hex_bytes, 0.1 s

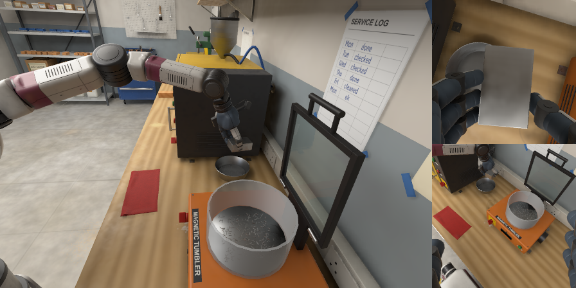R -264 -33 166, 55 61 56, 79 -17 -59, 126, tips 0 -75 145, 23 74 147, 0 74 147, -23 74 147. L 89 382 665, 35 93 12, 32 0 -95, 44, tips 0 32 145, 23 -29 146, 0 -29 146, -23 -30 147. Camera 575, 2 51 86, 100 -4 0

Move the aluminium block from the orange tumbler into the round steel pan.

8008008008008008000008008008008008008008008008008008008007C477F8FC800800800C54800800800800800800800800800800800800
